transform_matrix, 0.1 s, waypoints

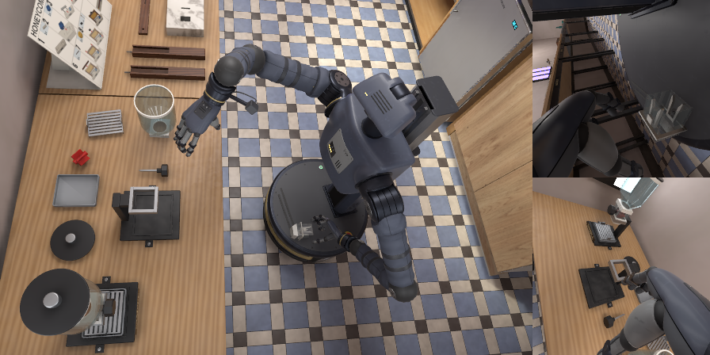R 586 -60 1077, 0 0 -100, 87 50 0, 96, tips 15 -12 123, 21 106 124, 4 106 125, -13 107 122, -28 104 102. L 121 149 392, 78 -24 -58, 32 95 4, 84, tips 15 3 125, 24 -97 125, 6 -97 125, -10 -40 66, -21 -39 60. Base. Camera 700 446 2020, -25 -34 -91, -94 30 15
right matrix: -0.501 0.865 0.003 0.586 0.865 0.501 0.000 -0.060 -0.001 0.002 -1.000 1.077; gripper: 0.096; thumb: 0.015 -0.012 0.123; index: 0.021 0.106 0.124; middle: 0.004 0.106 0.125; ring: -0.013 0.107 0.122; little: -0.028 0.104 0.102
left matrix: -0.539 0.316 0.781 0.121 0.210 0.948 -0.239 0.149 -0.816 0.035 -0.577 0.392; gripper: 0.084; thumb: 0.015 0.003 0.125; index: 0.024 -0.097 0.125; middle: 0.006 -0.097 0.125; ring: -0.010 -0.040 0.066; little: -0.021 -0.039 0.060
base: 0.000 0.000 0.000

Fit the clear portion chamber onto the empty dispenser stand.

right matrix: -0.494 0.869 0.001 0.586 0.869 0.494 -0.004 -0.060 -0.004 -0.002 -1.000 1.077
left matrix: -0.536 0.299 0.790 0.098 0.201 0.953 -0.225 0.128 -0.820 0.038 -0.571 0.348; thumb: 0.015 0.002 0.125; ring: -0.009 -0.041 0.066
base: -0.001 0.000 0.000
